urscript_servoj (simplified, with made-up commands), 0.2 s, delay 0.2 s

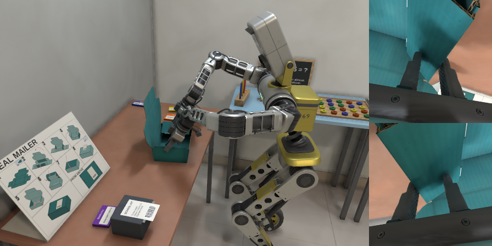R joints 107 22 -114 100 -111 63 -92, 528 -54 843, 53 2 -85, 1 100 3, 37. L joints 106 41 -115 108 66 -58 77, 530 157 838, 53 -6 -84, 0 100 -7, 27. Torso joints 283. Base. Camera 361 1294 1565, 7 -88 -47, -100 -8 0
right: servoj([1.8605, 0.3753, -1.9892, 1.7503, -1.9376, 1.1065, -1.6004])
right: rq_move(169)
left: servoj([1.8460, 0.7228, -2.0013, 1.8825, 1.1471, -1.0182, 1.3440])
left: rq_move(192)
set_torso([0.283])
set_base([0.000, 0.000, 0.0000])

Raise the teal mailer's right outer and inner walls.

right: servoj([1.8635, 0.3830, -1.9869, 1.7587, -1.9478, 1.1029, -1.5973])
right: rq_move(217)
left: servoj([1.8515, 0.7247, -1.9985, 1.8830, 1.1582, -1.0217, 1.3369])
left: rq_move(193)
set_torso([0.281])
set_base([0.000, 0.000, 0.0001])
